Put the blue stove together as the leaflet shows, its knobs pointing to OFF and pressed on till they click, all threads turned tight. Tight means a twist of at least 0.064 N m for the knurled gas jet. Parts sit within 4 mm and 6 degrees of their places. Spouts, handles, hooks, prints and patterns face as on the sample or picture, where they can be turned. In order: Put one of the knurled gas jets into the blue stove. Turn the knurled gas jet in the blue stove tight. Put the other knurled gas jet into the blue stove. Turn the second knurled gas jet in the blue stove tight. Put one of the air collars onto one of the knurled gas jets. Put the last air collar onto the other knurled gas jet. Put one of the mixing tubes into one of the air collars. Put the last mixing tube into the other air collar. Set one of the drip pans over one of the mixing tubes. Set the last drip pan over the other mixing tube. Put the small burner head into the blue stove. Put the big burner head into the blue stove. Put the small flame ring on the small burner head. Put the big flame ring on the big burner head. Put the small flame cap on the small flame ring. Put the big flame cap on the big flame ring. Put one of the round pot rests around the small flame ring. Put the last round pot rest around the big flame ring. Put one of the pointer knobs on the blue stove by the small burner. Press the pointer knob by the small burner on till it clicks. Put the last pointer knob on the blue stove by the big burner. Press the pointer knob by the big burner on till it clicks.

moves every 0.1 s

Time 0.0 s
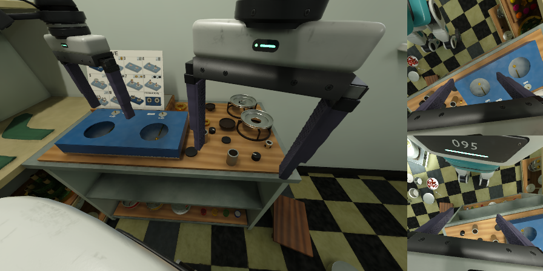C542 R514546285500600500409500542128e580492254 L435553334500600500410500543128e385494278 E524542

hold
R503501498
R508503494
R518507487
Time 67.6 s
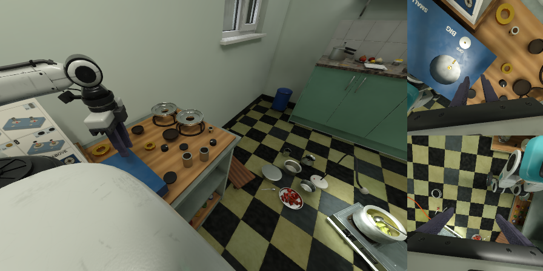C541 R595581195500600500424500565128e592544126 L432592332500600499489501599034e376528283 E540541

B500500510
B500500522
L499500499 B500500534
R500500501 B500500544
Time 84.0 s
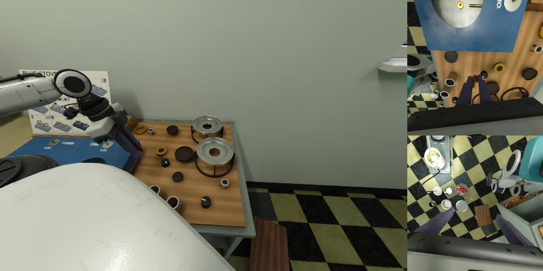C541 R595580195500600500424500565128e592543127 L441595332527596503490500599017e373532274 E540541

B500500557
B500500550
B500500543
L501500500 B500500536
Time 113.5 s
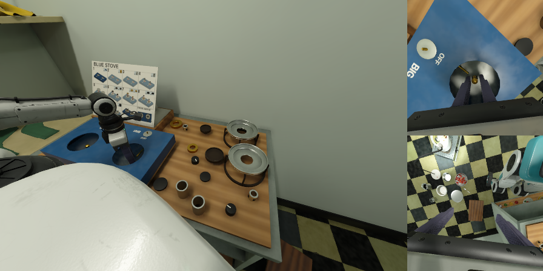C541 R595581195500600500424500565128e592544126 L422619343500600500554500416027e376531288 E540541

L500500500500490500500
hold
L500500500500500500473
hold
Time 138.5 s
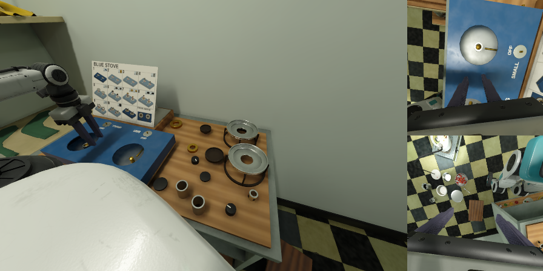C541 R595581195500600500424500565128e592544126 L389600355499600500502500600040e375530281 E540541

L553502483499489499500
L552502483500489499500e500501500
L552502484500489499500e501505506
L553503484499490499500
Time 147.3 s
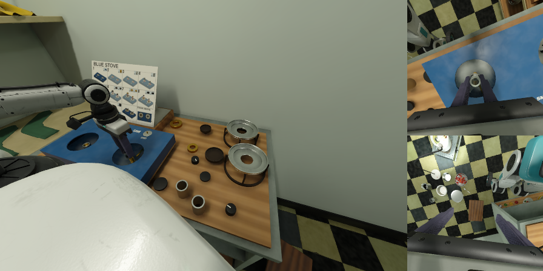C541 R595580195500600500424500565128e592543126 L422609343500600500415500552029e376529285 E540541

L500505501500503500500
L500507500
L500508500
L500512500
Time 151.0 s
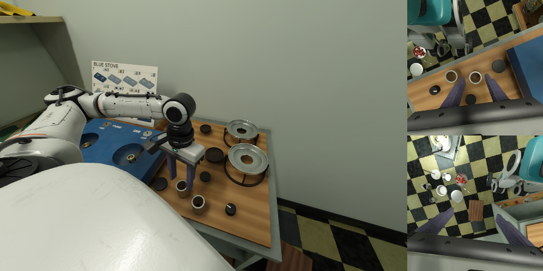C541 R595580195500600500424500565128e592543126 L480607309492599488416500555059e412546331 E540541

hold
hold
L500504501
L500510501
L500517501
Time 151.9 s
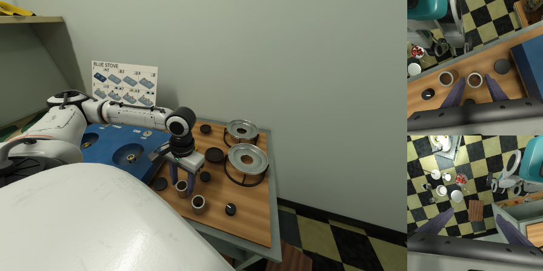C541 R595580195500600500424500565128e592543126 L481617310492599488416500555059e412549331 E540541

L500501500500500500500
hold
L500500500500500500460
L500500500500500500460
L500500500500500500460
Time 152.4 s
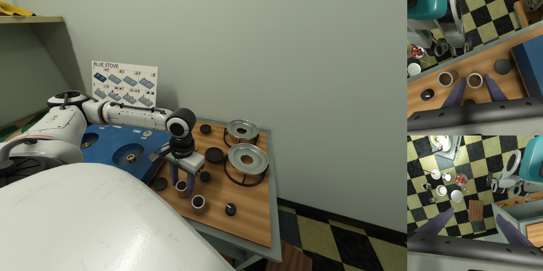C541 R595580195500600500424500565128e592543126 L480617310492599488416500555045e412549331 E540541

L500500500500500500460
L500500500500500500490
L500500500500500500490
L500500500500500500490
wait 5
L500494500
L500486500
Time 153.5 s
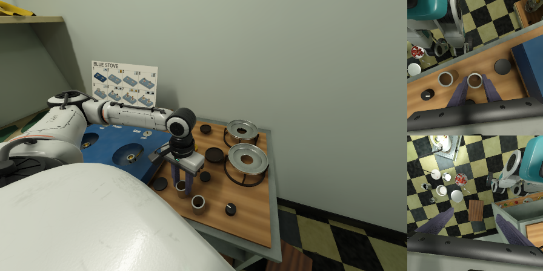C541 R595580195500600500424500565128e592544126 L480616310492599488416500555041e412549331 E540541

L500473501
L499463501
L490459506
L479463512
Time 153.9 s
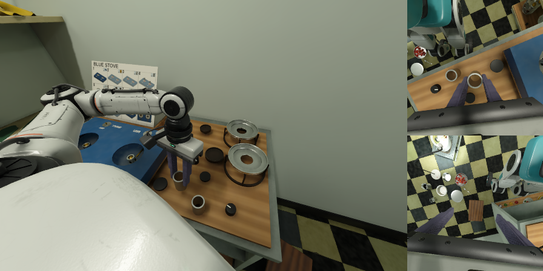C541 R595581195500600500424500565128e591543126 L479601311492599488416500555041e410544330 E540541

L467475518
L459488523
L455495525
L454498525
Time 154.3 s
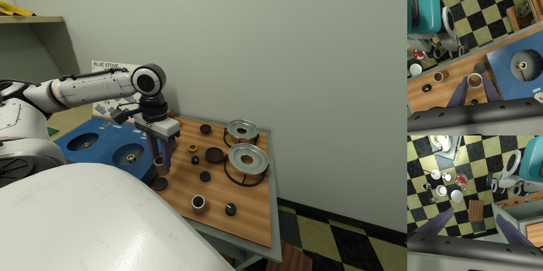C541 R595580195500600500424500565128e592544126 L462594321492599487416501555041e394538317 E540541

L454499523e471490464
L453498522
L453498522
L452498521
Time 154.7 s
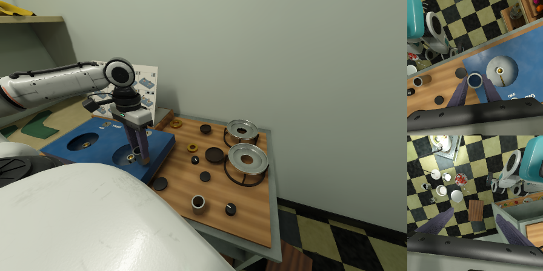C541 R595580195500600500424500565128e592543126 L441593331493599487416501554041e382533301 E540541

L452498520
L452498519e491497478
L453498519e493499482
L452498520e495499486
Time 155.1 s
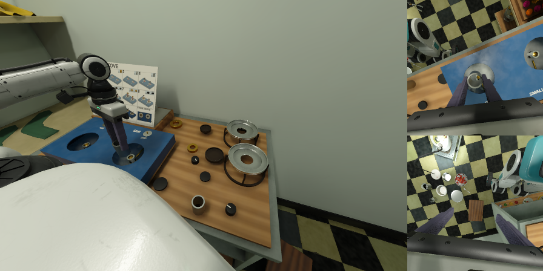C541 R595580195500600500424500565128e592544126 L420593340493599487416501555041e377531290 E540541

L452498519
L452498519
L452498519500500501500
L453498519
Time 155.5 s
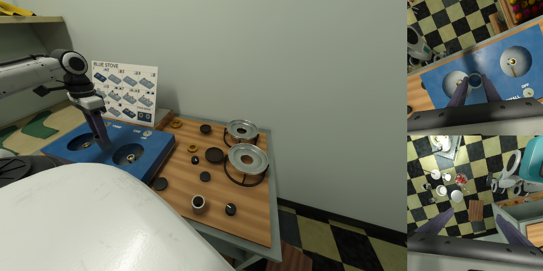C541 R595580195500600500424500565128e592544126 L401592348493599487416501554041e376530287 E540541

L453499520
L453499520
L453502520
L454506520
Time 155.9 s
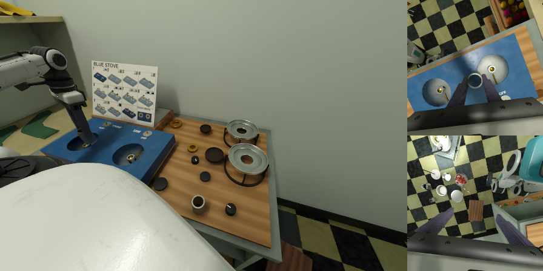C541 R595580195500600500424500565128e592544126 L376592357493599487416501554041e378530291 E540541

L460513517
L469518514
L483518509
L495515504
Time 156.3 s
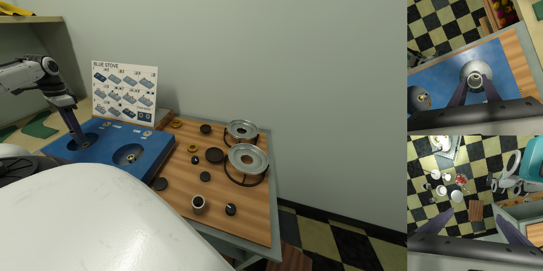C541 R595580195500600500424500565128e592544126 L362599363492599487416501554041e380531297 E540541

L501510502
L502505501
L501502501
hold
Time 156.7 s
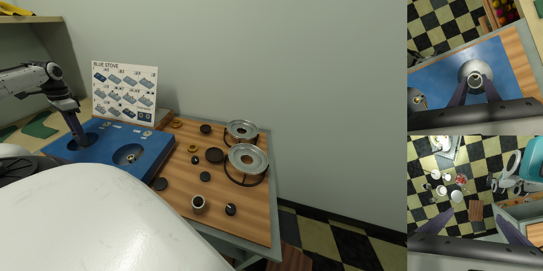C541 R595580195500600500424500565128e592544126 L362602363492599487416500555041e380532298 E540541

hold
L500503500
L500507500
L500507500
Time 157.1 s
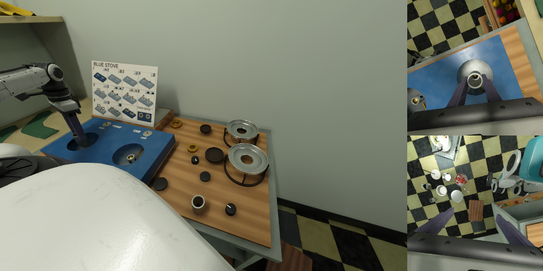C541 R595580195500600500424500565128e592543126 L362603363492599487416500555041e380532298 E540541

L501507500
L501512500
L500517500
L499516500e500506501
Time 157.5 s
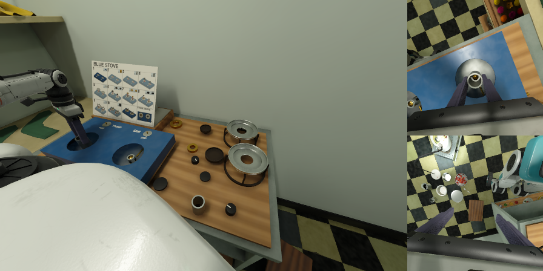C541 R595580195500600500424500565128e592543126 L362609363492599487416500555041e381532298 E540541

L500512500
hold
L500501500
hold
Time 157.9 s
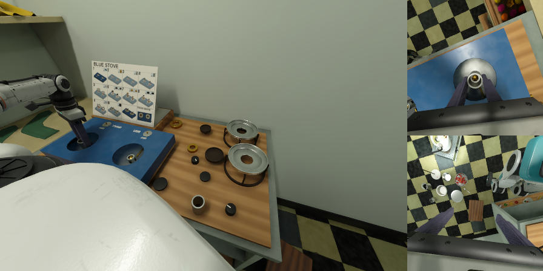C541 R595581195500600500424500565128e592544126 L362612363492599488416500555041e381534299 E540541

hold
L500501500500500500510
hold
hold
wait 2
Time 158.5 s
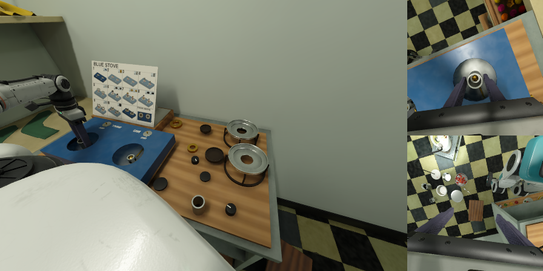C541 R595580195500600500424500565128e592543126 L362612363492599488416500555051e381534298 E540541

hold
L500496500
L500490500
L505481498
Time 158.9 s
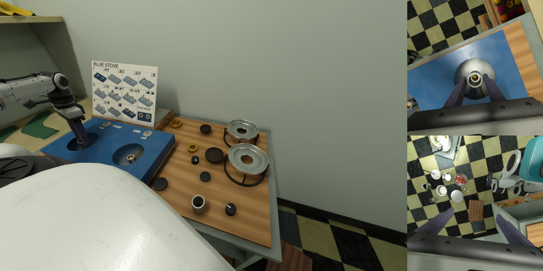C541 R595580195500600500424500565128e592544126 L362610363492599488416500555051e380534298 E540541

L513471495
L525472490
L539481485
L549491482
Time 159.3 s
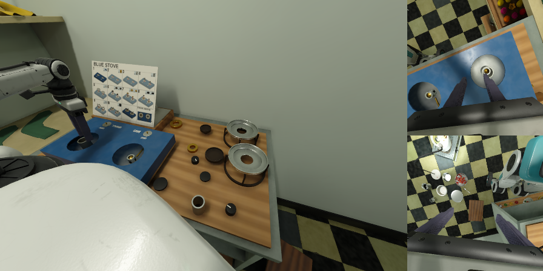C541 R595580195500600500424500565128e592543126 L376599358491599488416499555051e378531292 E540541

L552497481
L552500481499500499508
L552501481e499503498
L552502480e499505499
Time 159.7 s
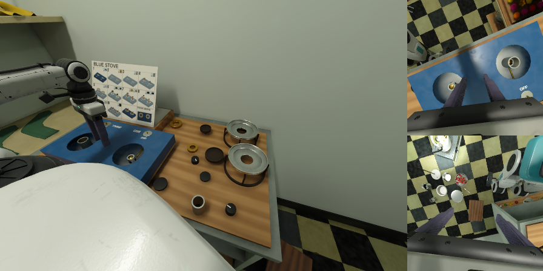C541 R595580195500600500424500565128e592543126 L399598350491599488416499555053e377530288 E540541

L552502480
L552502481
L553502481
L553502481
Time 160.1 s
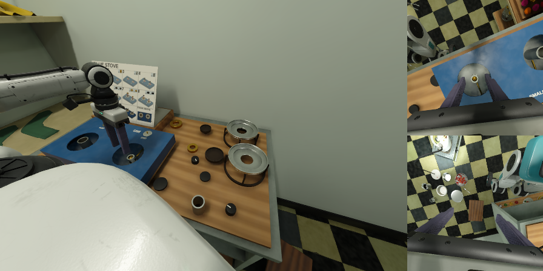C541 R595580195500600500424500565128e592543126 L422599341491599488416499555059e378531292 E540541

L552502481
L552502481
L551502480
L550502479
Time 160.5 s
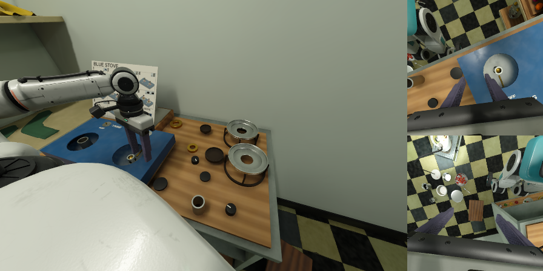C541 R595580195500600500424500565128e592543126 L445600332491599488416499555059e383533303 E540541

L550501478
L549501475
L548502474
L547502472
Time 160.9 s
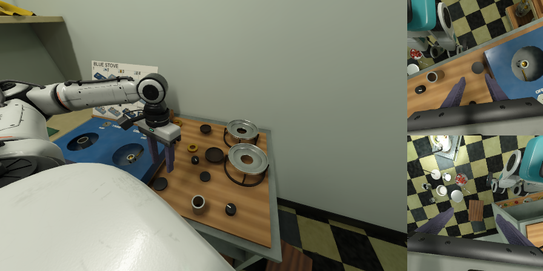C541 R595580195500600500424500565128e592543126 L464600322491599488416500555059e395539319 E540541

L545501470e542510535
L543501467e547507532
L541502465e551510528
L538504465e553512523
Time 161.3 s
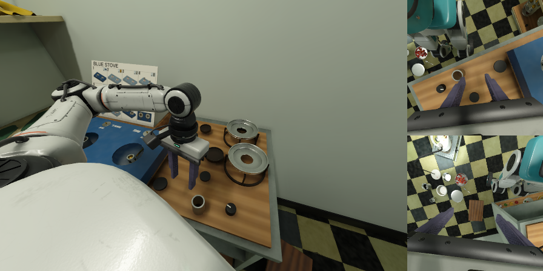C541 R595580195500600500424500565128e592544126 L485601305491599488416499555059e417544334 E540541

L535508467
L526511475
L515512486
L507510494
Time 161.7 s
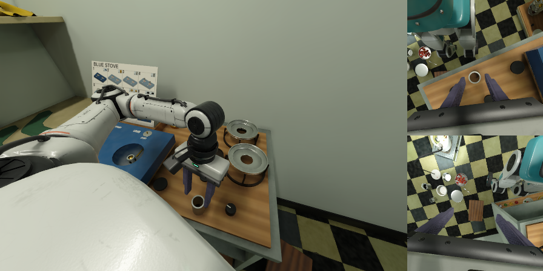C541 R595581195500600500424500565128e592544126 L495606296491599487416500555059e434549339 E540541

L502507498
L500504500500500500500
hold
hold
hold
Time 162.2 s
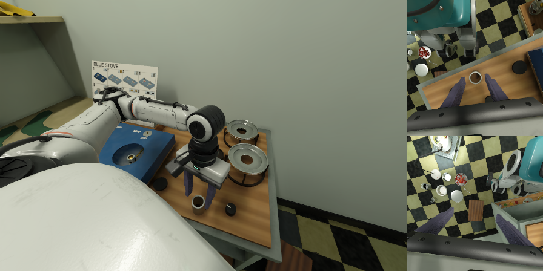C541 R595581195500600500424500565128e592544126 L495607295491599487416500555059e435550339 E540541

L500504501
L500510501
L500517501
L501521501
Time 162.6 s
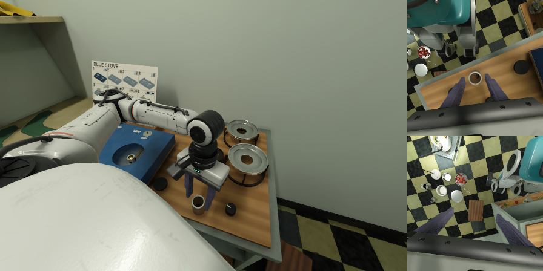C541 R595581195500600500424500565128e592544126 L495612296492599487416500555059e434552339 E540541

L500518501
L500512500
L500506500
hold
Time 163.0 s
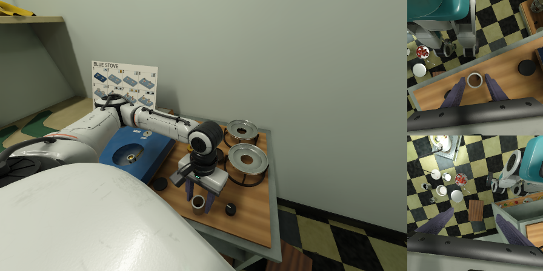C541 R595581195500600500424500565128e592544126 L495618296492599487416500555059e434555338 E540541

hold
L500499500500500500460
L500499500500500500460
L500500500500500500460
hold
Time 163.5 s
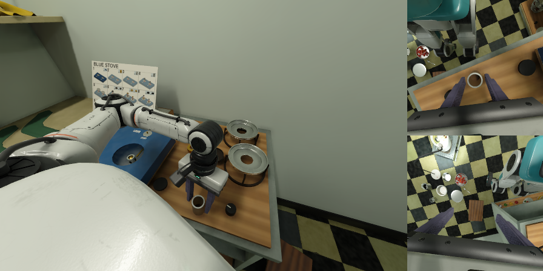C541 R595581195500600500424500565128e592544126 L495617296492599487416500555049e434555338 E540541

L500500500500500500460
L500500500500500500490
L500500500500500500490
L500500500500500500490
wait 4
L500493500
L500485500
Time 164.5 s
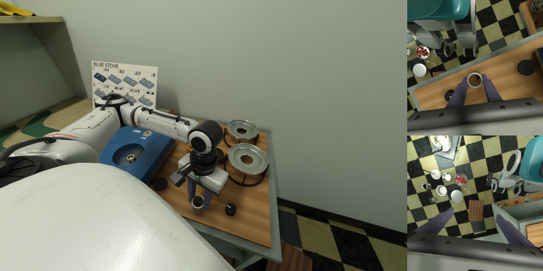C541 R595581195500600500424500565128e592544126 L495616296492599487416500555042e434554338 E540541

L500472500
L499461502
L490460512
L481466524
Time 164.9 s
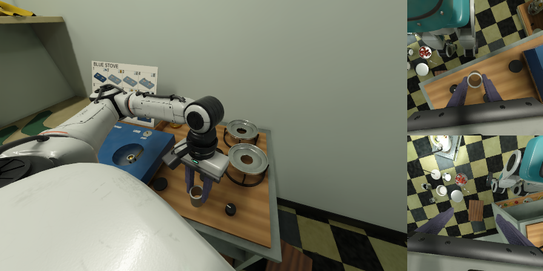C541 R595581195500600500424500565128e591544126 L493601298492599488416500555042e432547339 E540541

L472479532
L465491536
L459496535
L456496532
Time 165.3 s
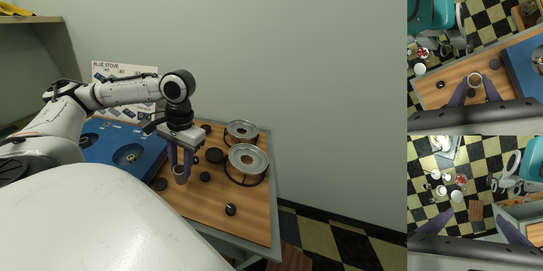C541 R595581195500600500424500565128e592544126 L479595313492599487416501555042e411542331 E540541

L455496528
L454496526
L453496525
L452497524
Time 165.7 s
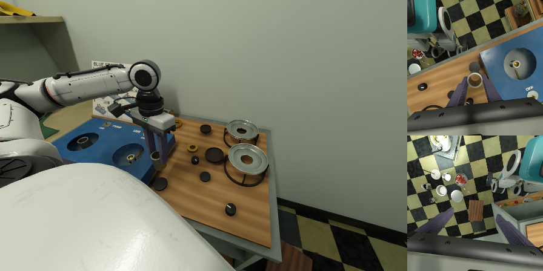C541 R595581195500600500424500565128e592544126 L458593326492599487416501555042e392537315 E540541

L452497524e474494467
L452497524
L452499523
L453503522
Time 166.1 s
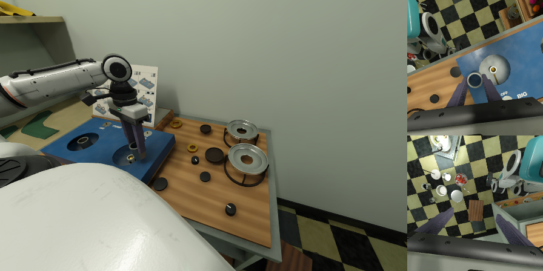C541 R595581195500600500424500565128e592544126 L437592336492599487416501555042e382534301 E540541

L458511520
L466517516
L481518509
L494515504
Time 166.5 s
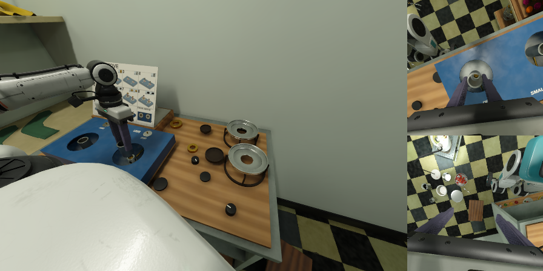C541 R595581195500600500424500565128e592544126 L422599343492599487416500555042e379532295 E540541

L500510501
L501506500
hold
hold
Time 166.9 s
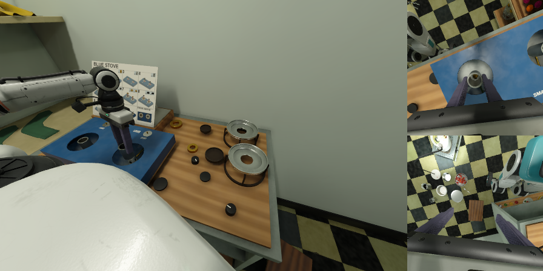C541 R595581195500600500424500565128e592544126 L422602344491599487416500555042e379532295 E540541

hold
L501503500
L501506501
L501507501e500503501
L500508500e501504502
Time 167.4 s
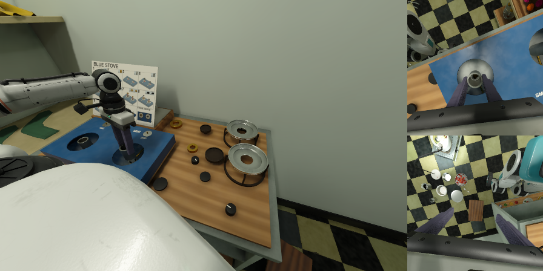C541 R595581195500600500424500565128e592544126 L422604344492599487416500555042e379532295 E540541

L500512500
L500516500
L500515500
L500512500
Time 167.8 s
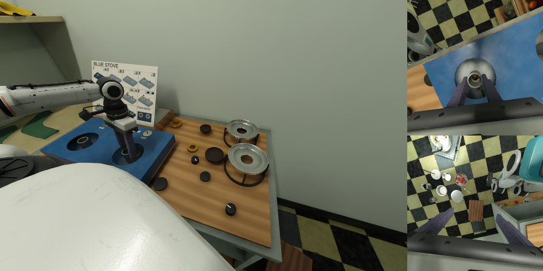C541 R595580195500600500424500565128e592543126 L422610344492599487416500555042e379532296 E540541

L500506500
hold
hold
L500500500500500500510
L500500500500500500509
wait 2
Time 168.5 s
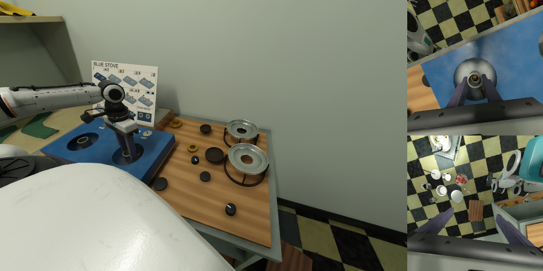C541 R595580195500600500424500565128e592543126 L422612344492599487416500555042e380532296 E540541

hold
hold
L500497500
L500490500
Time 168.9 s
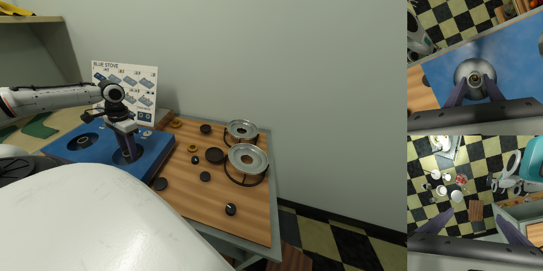C541 R595580195500600500424500565128e592543126 L422611344492599487416500555051e380532296 E540541

L505481499
L515472498
L529473496501500500500
L543481495501500499500
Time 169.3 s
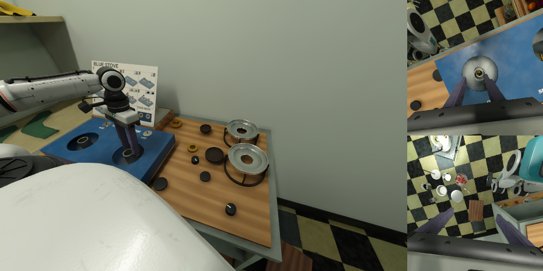C541 R595580195500600500424500565128e592543126 L429601343492599489416499555051e381533298 E540541

L551489494501500499469
L554495494501500499500
L554498494501500499500
L554499493501500499500
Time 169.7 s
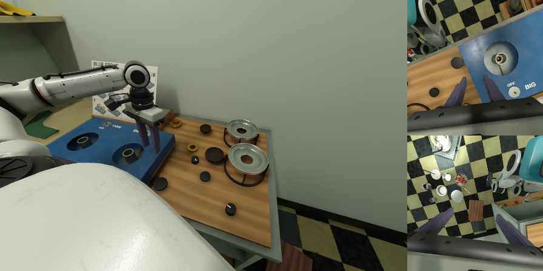C541 R595580195500600500424500565128e592543126 L452597340493599490416499555041e390537313 E540541

L555500493501500498500
L554500494501500498500e537509534
L554500494501500498500e540507531
L554500494502500498500e543506528
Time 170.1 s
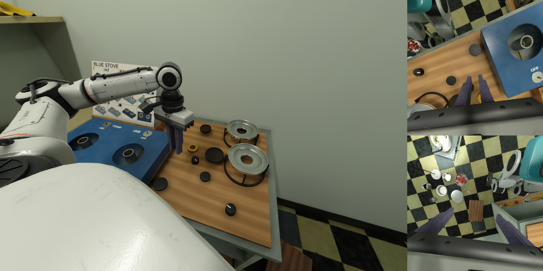C541 R595581195500600500424500565128e592543126 L477598337495600492416500555020e407542329 E540541

L554500494e548506526
L554499494501500499500
L554499494502500498500
L554499493
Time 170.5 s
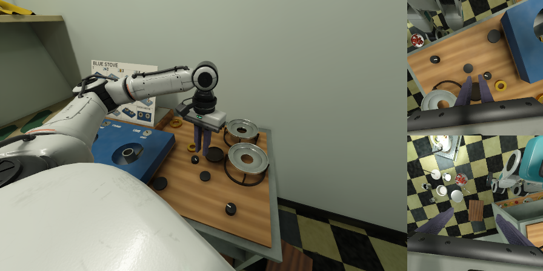C541 R595580195500600500424500565128e592543126 L498596334495600494416499555020e430543339 E540541

L554499493501500498500
L554500494502500498500
L554500494
L554499494502500498500
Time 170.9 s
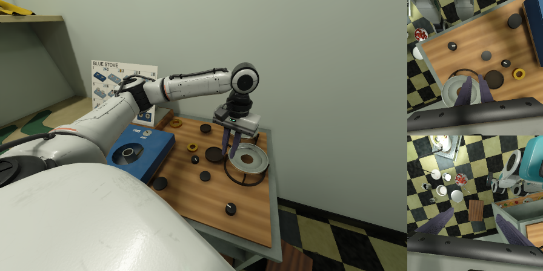C541 R595580195500600500424500565128e592543126 L525596331497600496416500555020e454544341 E540541

L554500494502500498500
L554501494502500498500
L551503494e547496487
L547506495502500498500e540495486
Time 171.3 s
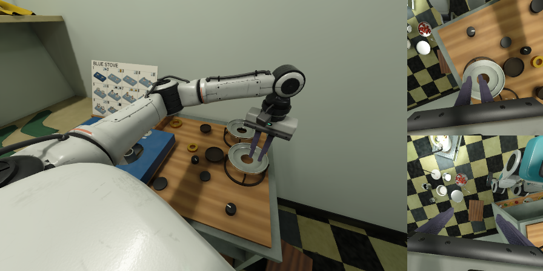C541 R595580195500600500424500565128e592543126 L549597327498600498416499555020e477543336 E540541

L537509496
L522510498
L509509500
L503507501
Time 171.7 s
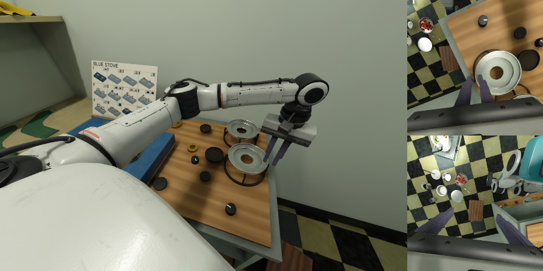C541 R595580195500600500424500565128e592543126 L560601326499600500416500554020e486543332 E540541

L501504501
hold
hold
hold
L499506501
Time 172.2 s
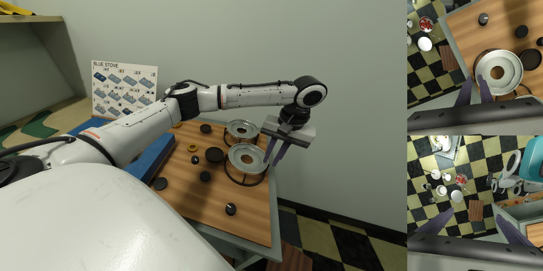C541 R595580195500600500424500565128e592543126 L560602326500600500416500555020e486544332 E540541

L499512502
L500514502
L500512502
L500507500
